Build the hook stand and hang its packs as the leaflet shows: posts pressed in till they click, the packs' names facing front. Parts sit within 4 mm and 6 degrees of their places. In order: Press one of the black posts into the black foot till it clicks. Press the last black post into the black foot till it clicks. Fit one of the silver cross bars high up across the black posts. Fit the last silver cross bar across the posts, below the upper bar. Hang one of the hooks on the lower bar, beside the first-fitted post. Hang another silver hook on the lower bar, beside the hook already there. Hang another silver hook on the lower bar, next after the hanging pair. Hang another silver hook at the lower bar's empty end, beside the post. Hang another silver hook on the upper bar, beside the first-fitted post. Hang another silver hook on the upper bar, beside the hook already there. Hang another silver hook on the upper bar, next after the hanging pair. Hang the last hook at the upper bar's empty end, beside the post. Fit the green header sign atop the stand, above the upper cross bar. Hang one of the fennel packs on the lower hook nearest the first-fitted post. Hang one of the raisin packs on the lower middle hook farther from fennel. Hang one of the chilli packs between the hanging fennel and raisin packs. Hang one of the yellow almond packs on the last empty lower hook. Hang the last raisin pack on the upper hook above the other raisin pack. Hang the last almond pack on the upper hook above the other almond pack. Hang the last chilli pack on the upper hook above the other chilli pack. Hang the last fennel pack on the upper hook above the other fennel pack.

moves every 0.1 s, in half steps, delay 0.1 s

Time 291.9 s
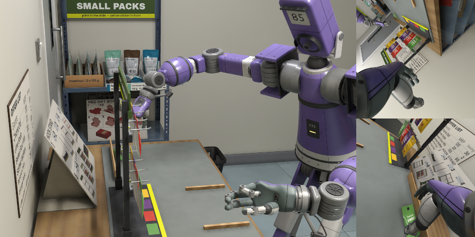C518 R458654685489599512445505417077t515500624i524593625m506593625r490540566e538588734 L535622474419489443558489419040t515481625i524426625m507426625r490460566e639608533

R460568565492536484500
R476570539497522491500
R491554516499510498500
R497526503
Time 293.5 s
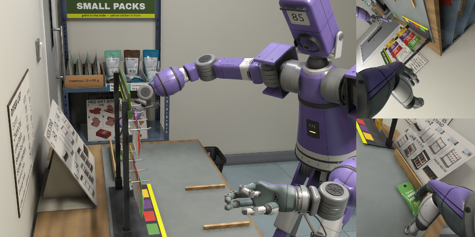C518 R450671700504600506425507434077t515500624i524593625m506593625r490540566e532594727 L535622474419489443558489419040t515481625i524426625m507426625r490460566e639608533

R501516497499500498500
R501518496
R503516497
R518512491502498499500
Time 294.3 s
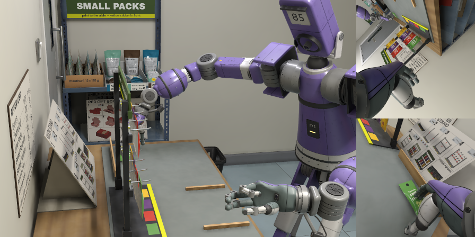C518 R456674696504600506425507434078t515500624i524593625m506593625r490540566e534593730 L535622474419489443558489419040t515481625i524426625m507426625r490460566e639608533

R560504477i500499500
R560504477m501500501
R560506477
R560506477
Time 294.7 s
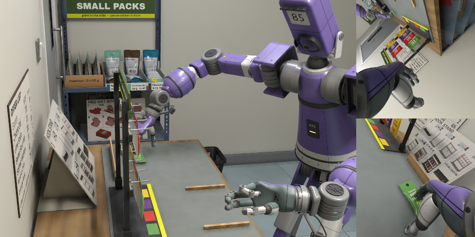C518 R467674691504600507425507434078t515500624i523593625m506593625r490540566e539589736 L535622474419489443558489419040t515481625i524426625m507426625r490460566e639608533

R561506476
R560506477
R560506477
R560506477501500497500
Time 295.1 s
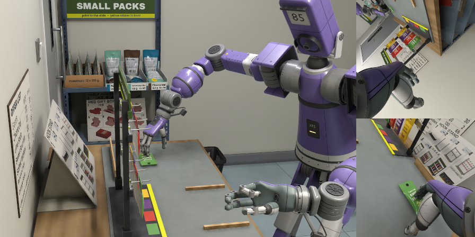C518 R479674686503600506425507434078t515500624i524593625m506594625r490540566e543585739 L535622474419489443558489419040t515481625i524426625m507426625r490460566e639608533

R561506476
R561506476m500499500
R561506476e515502512
R554506479m500498500e512506509
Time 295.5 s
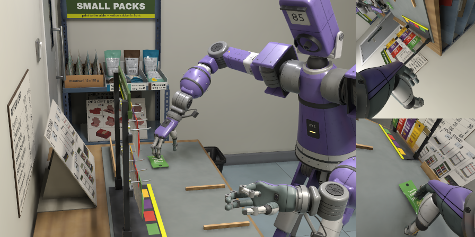C518 R491674681503600506425507434078t515500624i524593625m506593625r490540566e546583741 L535622474419489443558489419040t515481625i524426625m507426625r490460566e639608533

R548500481499498498500
R534480488500488500500m501499501
R521462494496476501500
R515466499494466502500m500501500
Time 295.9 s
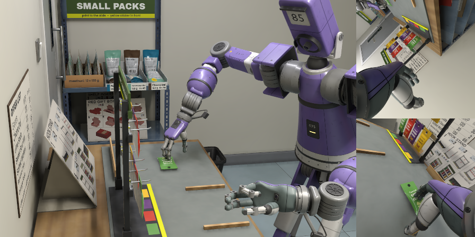C518 R500673677503600506428506431077t515500624i524593625m506592625r490540566e550582744 L535622474419489443558489419040t515481625i524426625m507426625r490460566e639608533

R515482499493460505500
R514492497494458506500
R510494499494458506500
R508496497493458505500
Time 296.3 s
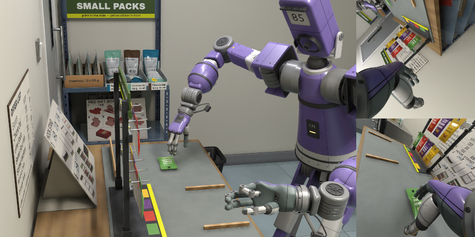C518 R503668676498600502448501414077t515500624i524593625m506593625r490540566e552577744 L535622474419489443558489419040t515481625i524426625m507426625r490460566e639608533

R508496497495458504500
R509496495493454505500
R509496495493442505500
R506496494494430506500
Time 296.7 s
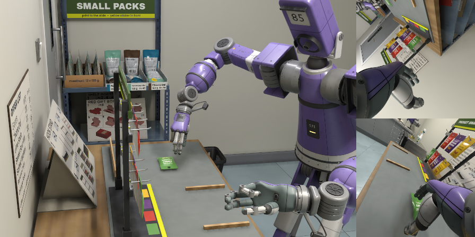C518 R504667676495600497477496403077t515500624i524593625m506593625r490540566e553580746 L535622474419489443558489419040t515481625i524426625m507426625r490460566e639608533

R502498493494424506500
R500502494495424504500
R495504493499424503500
R491504493501424504500
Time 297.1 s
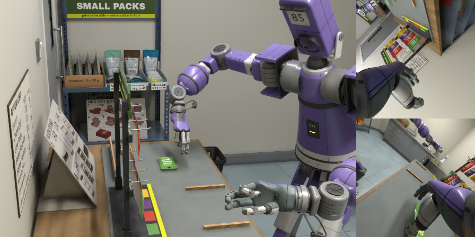C518 R505666674494599489528491404077t515500624i524593625m506593625r490540566e547586742 L535622474419489443558489419040t515481625i524426625m507426625r490460566e639608533

R487506492501426504500
R485510493503428503500
R480514492505426502500
R477514489506426504500
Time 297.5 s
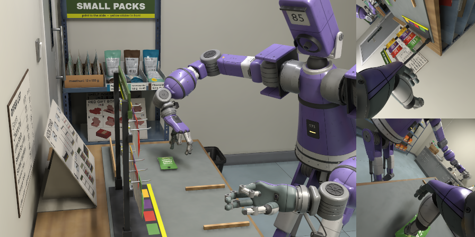C518 R503668673498599487574493433077t515500624i524593625m506593625r490540566e536591732 L535622474419489443558489419040t515481625i524426625m507426625r490460566e639608533

R473516490508426504500
R471518489510426503500
R467520491510428505500e460518417
R467520491508430506500e465508419
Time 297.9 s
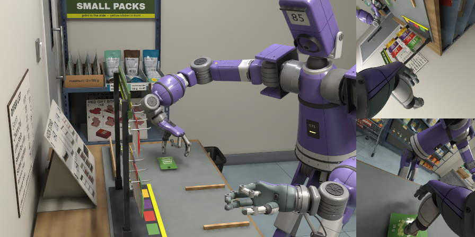C518 R498671671503600491598496480077t515500624i524593625m506593625r490540566e525597716 L535622474419489443558489419040t515481625i524426625m507426625r490460566e639608533

R469518492508440506500e473504431
R476516494508458504500
R487510498505476502500
hold
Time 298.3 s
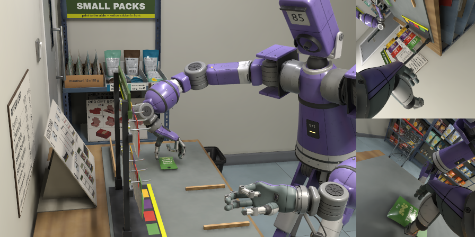C518 R492674669503600497597498522077t515500624i524593625m506593625r490540566e519598702 L535622474419489443558489419040t515481625i524426625m507426625r490460566e639608533

hold
R500500500
hold
hold
R498506501501506502500t500504500i500496500m500497500
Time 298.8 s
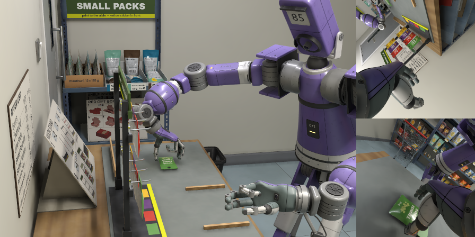C518 R491674669502600498597498526077t515500624i524593625m506593625r490540566e519598701 L535622474419489443558489419040t515481625i524426625m507426625r490460566e639608533

R494512502501512502500i500498500m500499500
R492518503500512500500t501510501i500496501m500496500r500500498
R494518502500508500500t500502500i500499500m500499500r500500501
R498516501500504500500t500507500i500495500m500496500r500500499
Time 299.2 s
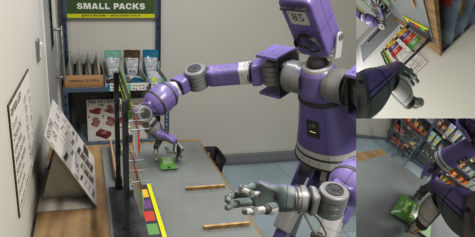C518 R490677670502600498598499520070t515505624i524590626m506591625r490540566e519600701 L535622474419489443558489419040t515481625i524426625m507426625r490460566e639608533

R500514500t500497500i500500499m500499500r500500501
R500508500i500501500
R500506500500500500500
Rt500496500
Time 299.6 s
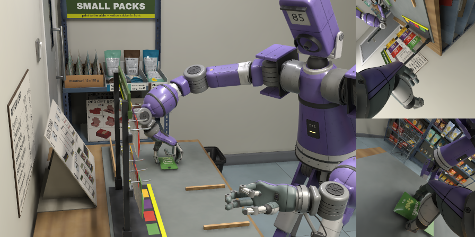C518 R490679670501600498598499518066t515508625i524588625m506588625r490540566e519601700 L535622474419489443558489419040t515481625i524426625m507426625r490460566e639608533

hold
Rt499495500
hold
Rt499500500i500498500m500497500
R498506501500500500500t500502500i500496500m500495500
Rt500503500i500496500
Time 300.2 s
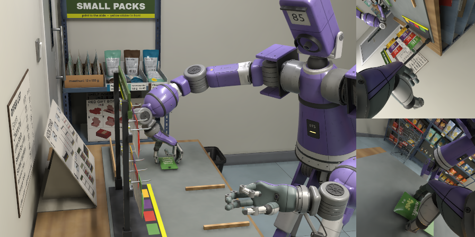C518 R490679670501600498598499518067t515507625i524589626m506588625r490540566e519601700 L535622474419489443558489419040t515481625i524426625m507426625r490460566e639608533

R500506500500500500500t500503500i500495500m500495500
Rt500499500m500499500
Rt500501500i500499500
Rt500507500i500498500m500498500r500500498
Rr500500497
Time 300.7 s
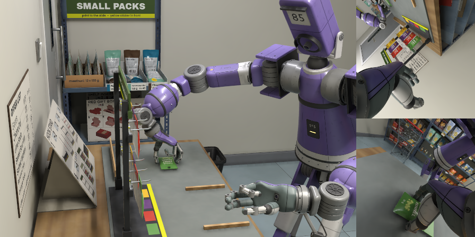C518 R490679670501600498598500517064t515507625i524586625m506586625r490540566e519601701 L535622474419489443558489419040t515481625i524426625m507426625r490460566e639608533

R498506501i500497500m500497500
Rr500500497
Rm500496500r500500497
hold
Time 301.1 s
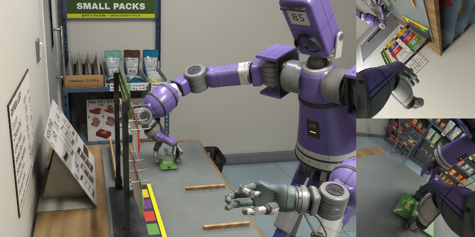C518 R490679670501600498598500517063t515507625i524586625m506586625r490540562e519601700 L535622474419489443558489419040t515481625i524426625m507426625r490460566e639608533

Rr500501497
hold
hold
R500494500t500505500m500497500r500501499
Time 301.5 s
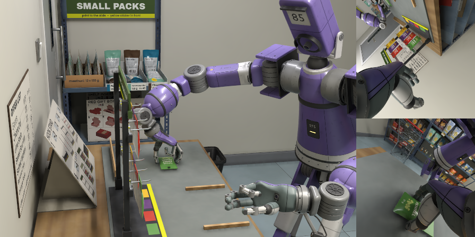C518 R490679670501600498598500517063t515507625i524586625m506586625r490541559e519601700 L535622474419489443558489419040t515481625i524426625m507426625r490460566e639608533

R500480500t500504500i500498500m500498500r500501500
R499460498499502503500t500501500i500499500m500499500r500500502
R501446491r500499503
R505438473494508502500r500499503
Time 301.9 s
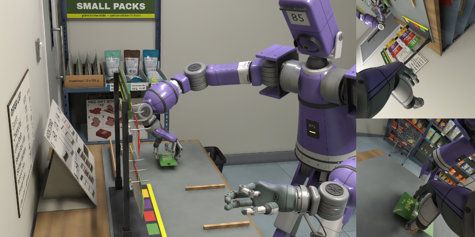C518 R490673670499600498599501517064t515507625i524586625m506586625r490542560e519599703 L534622474419489443558489419040t515481625i524426625m507426625r490460566e639608533

R507442455491516505500r500499503
R509454443487520507500e502478512
R510462439487522507500
R511468436487522507500
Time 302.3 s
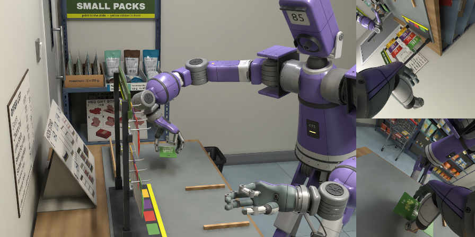C518 R491662660495599491600506506064t515507625i524586625m506586625r490540563e520594706 L535622474419489443558489419040t515481625i524426625m507426625r490460566e639608533

R511470436486522509500
R511470436486522509500
R511468436486522507500
R511468435486522507500
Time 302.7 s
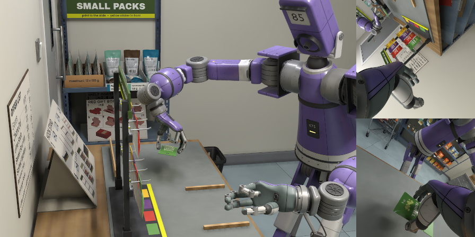C518 R493656646486598484599512488064t515507625i524586625m506586625r490540563e520592707 L535622474419489443558489419040t515481625i524426625m507426625r490460566e639608533

R511468435486522507500
R511470436486522509500
R512470438486522509500e500488500
R509468437486522507500e499486496
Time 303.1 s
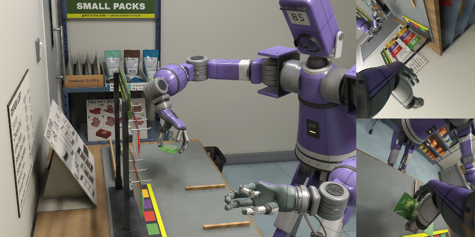C518 R495649632477595478594516471064t515507625i524586625m506586625r490540563e520591707 L535622474419489443558489419040t515481625i524426625m507426625r490460566e639608533

R510470439487522507500
R511474441487520507500
R511472441488520508500
R511472441488520508500
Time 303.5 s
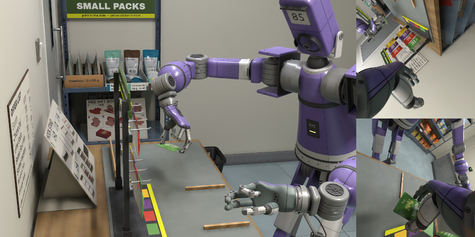C518 R496643619468591474588518455064t515507625i524586625m507586625r490540563e519589705 L535622474419489443558489419040t515481625i524426625m507426625r490460566e639608533

R511472441487518507500
R509472443487518507500
R508474446487518507500
R509474448488518508500
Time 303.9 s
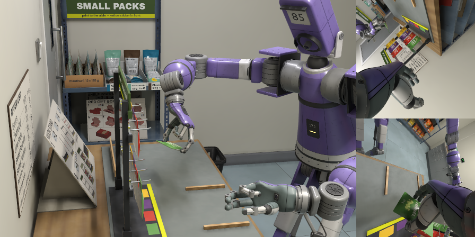C518 R498637607460587472579518442064t515507625i524586625m507586625r490540563e518588702 L535622474419489443558489419040t515481625i524426625m507426625r490460566e639608533

R511474447488518508500e494484477
R511474447489518506500
R509476448489518506500
R509476448489516506500
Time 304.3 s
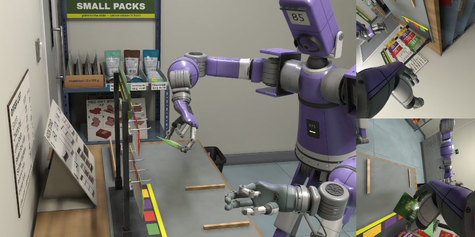C518 R499631595452583472570517431064t515507625i524586625m507586625r490540563e517585697 L535622474419489443558489419040t515481625i524426625m507426625r490460566e639608533

R509476448490516508500
R507476449488518508500
R509476448487518507500
R509476448489518506500
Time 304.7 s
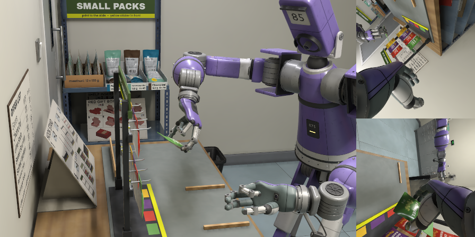C518 R501626585444578472560515421064t515507625i524586625m507586625r490540563e515583690 L535622474419489443558489419040t515481625i524426625m507426625r490460566e639608533

R511474447490516508500
R509476448490518508500e499484456
R509476448489518506500
R509476448489518506500
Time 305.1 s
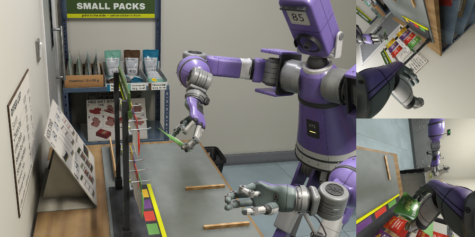C518 R502621574437573475548512413064t515507625i524586625m507586625r490540563e515581681 L535622474419489443558489419040t515481625i524426625m507426625r490460566e639608533

R509474448488516508500
R508474446488518508500
R510476445490518508500
R511478447489518506500
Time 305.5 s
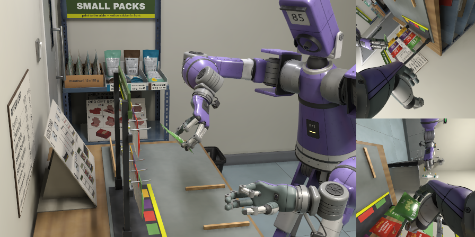C518 R503615563430568478536507407064t515507625i524586625m507586625r490540563e515580670 L535622474419489443558489419040t515481625i524426625m507426625r490460566e639608533

R509476448490516508500
R500478447489516510500
R490480448490516512500
R474492458490512514500e514500461
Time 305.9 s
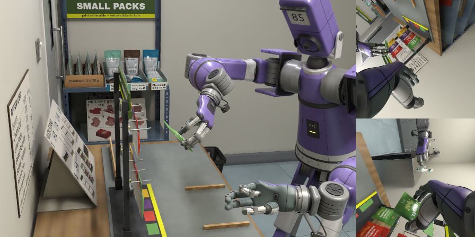C518 R504610551424562482524502403064t515507625i524586625m507586625r490540563e518580657 L535622474419489443558489419040t515481625i524426625m507426625r490460566e639608533

R459500470493506515500
R458504483495502515500
R469506492497500510500
R484502497
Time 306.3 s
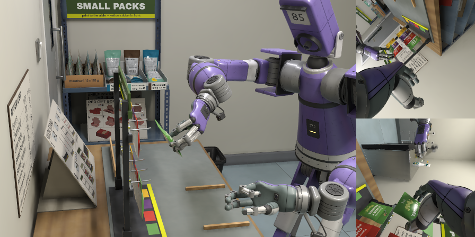C518 R496610546417553483520500402064t515507625i524586625m507586625r490540563e520581651 L535622474419489443558489419040t515481625i524426625m507426625r490460566e639608533

hold
hold
R500500500
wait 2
R490502497500500506500
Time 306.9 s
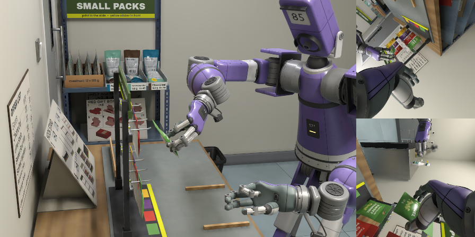C518 R495610546417553483520499402064t515507625i524586625m507586625r490540563e520581651 L535622474419489443558489419040t515481625i524426625m507426625r490460566e639608533

R478506493500500511500
R471512491497500516500
R469516492495500521500
R466518493493500528500
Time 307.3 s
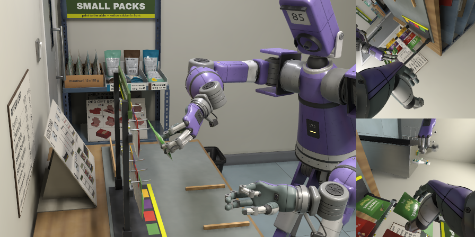C518 R490611544412545482520500402064t515507625i524586625m507586625r490540563e520583650 L535622474419489443558489419040t515481625i524426625m507426625r490460566e639608533

R461518493492500532500
R461516491494500530500
R465514491495500527500
R473512495495500521500
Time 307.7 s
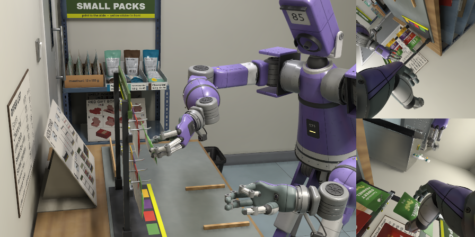C518 R482614543405525481520500402064t515507625i524586625m507586625r490540563e520590649 L535622474419489443558489419040t515481625i524426625m507426625r490460566e639608533

R484508497497500514500
R491504499
hold
hold
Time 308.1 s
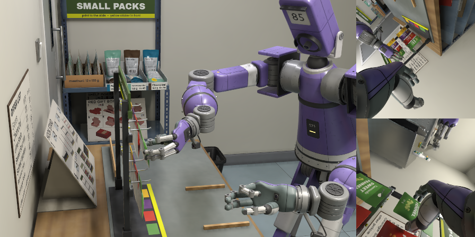C518 R479615542403516481520500402064t515507625i524586625m507586625r490540563e521594649 L535622474419489443558489419040t515481625i524426625m507426625r490460566e639608533

hold
Rt500501500i500499500
Rt501500500i500499500m500499500
Rt500499500i500501500m500501500
Rt500498500i500502500m500502500
Rt500497500i500503500m500503500
Rt500496500i500505500m500505500
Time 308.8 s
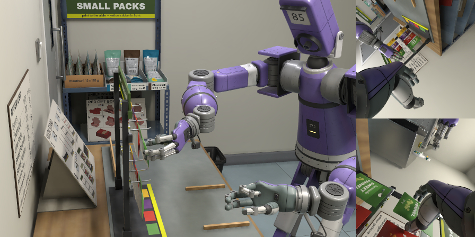C518 R479615542403516481520500402067t515505625i524587625m507587625r490540563e521594649 L535622474419489443558489419040t515481625i524426625m507426625r490460566e639608533

Rt500496500i500506500m500506500r500500502
Ri500504500
Rr500500502
hold
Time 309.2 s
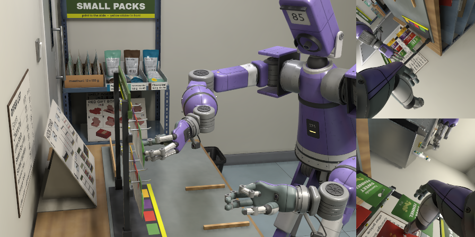C518 R479615542403516481520500402077t515501625i524593625m507593625r490540565e521594649 L535622474419489443558489419040t515481625i524426625m507426625r490460566e639608533

R516498503r500500501
R546494509e496492508
R570492524499498503500e492492518
R581494543499498504500e487496530
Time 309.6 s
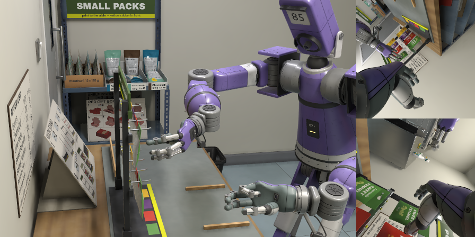C518 R485614543403516480520500402077t515501625i524593625m507593625r490540566e520593649 L535622474419489443558489419040t515481625i524426625m507426625r490460566e639608533

R569504567498496507500e481506554
R539514590497494510500e477514583
R518524608496492512500e478520605
R509526614495490515500e484522616
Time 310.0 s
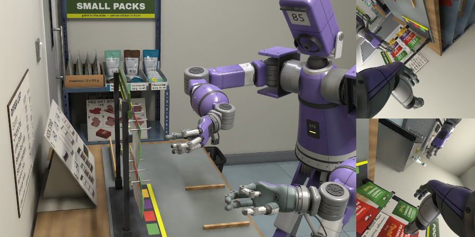C518 R497616558403510476524500403077t515501625i524593625m507593625r490540566e517594660 L535622474419489443558489419040t515481625i524426625m507426625r490460566e639608533

R507528614495490515500e494520619
R508530612497490514500
R508526612497490514500
R508528605497492514500
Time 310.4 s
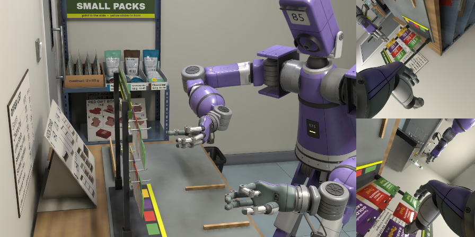C518 R499621582405500469531499405077t515501625i524593625m507593625r490540566e515598685 L535622474419489443558489419040t515481625i524426625m507426625r490460566e639608533

R506522587496494512500
R505518568497494510500
R504514545500496506500
R500506519
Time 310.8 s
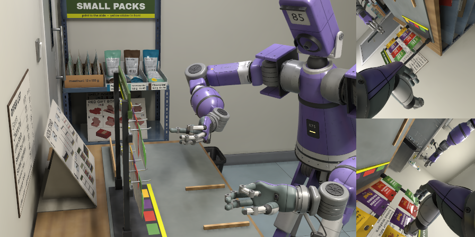C518 R501625598407492464536499407077t515501625i524593625m507593625r490540566e520600705 L535622474419489443558489419040t515481625i524426625m507426625r490460566e639608533

hold
hold
hold
hold
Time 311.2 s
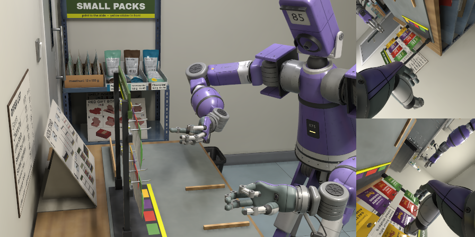C518 R501625599407492464536500407077t515501625i524593625m507593625r490540566e521600708 L535622474419489443558489419040t515481625i524426625m507426625r490460566e639608533

hold
hold
hold
hold
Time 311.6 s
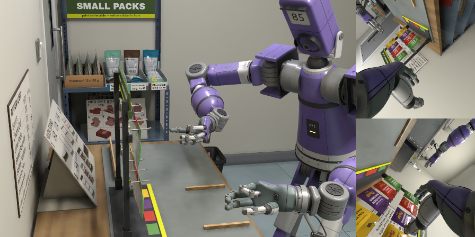C518 R501625599407492464536500407077t515501625i524593625m507593625r490540566e521600708 L535622474419489443558489419040t515481625i524426625m507426625r490460566e639608533

hold
hold
hold
hold
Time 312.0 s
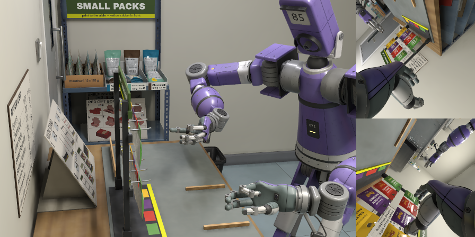C518 R501625599407492464536500407077t515501625i524593625m507593625r490540566e521600708 L535622474419489443558489419040t515481625i524426625m507426625r490460566e639608533

hold
hold
hold
hold
